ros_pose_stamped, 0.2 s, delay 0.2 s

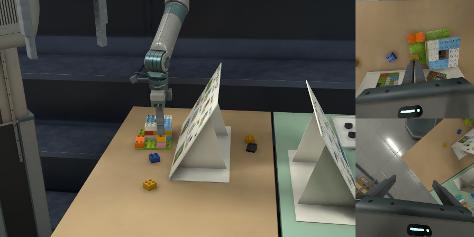R 711 -9 1377, 0 0 -100, 0 100 0, 128. L 250 469 887, 0 1 -100, -81 59 0, 5. Base. Camera 1545 -322 1604, -76 51 -40, 56 83 -2
right_pose: {position: {x: 0.7106, y: -0.0093, z: 1.3772}, orientation: {x: 0.000, y: 1.000, z: 0.001, w: 0.000}}
right_gripper: {position: 0.1280}
left_pose: {position: {x: 0.2497, y: 0.4686, z: 0.8871}, orientation: {x: -0.453, y: 0.891, z: 0.003, w: 0.003}}
left_gripper: {position: 0.0052}
base: {forward: 0.0000, left: 0.0000, turn_left: 0.000}

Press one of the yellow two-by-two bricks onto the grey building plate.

right_pose: {position: {x: 0.7145, y: -0.0038, z: 1.3751}, orientation: {x: 0.000, y: 1.000, z: 0.000, w: -0.001}}
left_pose: {position: {x: 0.2505, y: 0.4705, z: 0.8904}, orientation: {x: -0.453, y: 0.891, z: 0.001, w: 0.000}}
left_gripper: {position: 0.0076}
